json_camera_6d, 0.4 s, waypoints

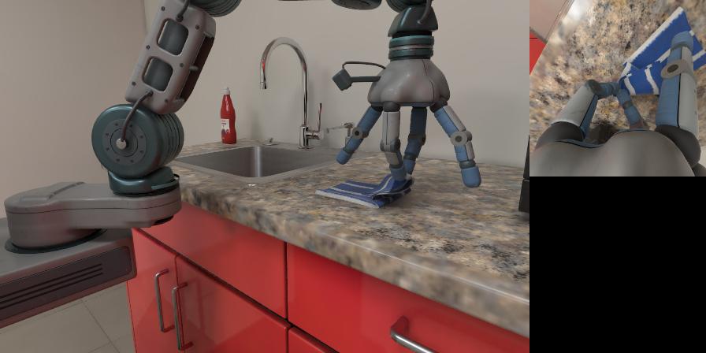R 213 -13 529, 2 97 24, 73 -18 66, 0, tips 0 -8 158, 109 0 151, 0 10 159, -97 0 156. Camera 1096, -3 -97 -23
{"arm": {"position": [0.213, -0.013, 0.529], "rotation": [-0.683, -0.155, 0.714, 0.730, -0.178, 0.660], "gripper": 0.000, "thumb": [0.000, -0.008, 0.158], "index": [0.109, 0.000, 0.151], "middle": [0.000, 0.010, 0.159], "ring": [-0.097, 0.000, 0.156]}}

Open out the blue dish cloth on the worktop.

{"arm": {"position": [0.232, 0.010, 0.515], "rotation": [-0.682, -0.149, 0.716, 0.731, -0.181, 0.658], "gripper": 0.000, "thumb": [0.000, 0.011, 0.148], "index": [0.109, 0.000, 0.150], "middle": [0.000, -0.016, 0.142], "ring": [-0.097, 0.000, 0.155]}}
